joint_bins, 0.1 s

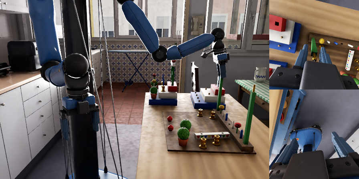R joints 0 8 101 0 -109 0, 480 -215 166, 0 0 -100, 0 -100 0, 94. L joints 51 26 90 0 -103 1, 423 635 248, 13 17 -98, 79 -62 0, 34. Torso joints 830. Base. Camera 1123 -431 495, -80 54 -27, 56 83 0

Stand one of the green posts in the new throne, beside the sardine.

128 128 128 128 128 128 255 128 128 127 128 128 128 92 128 128 128 128
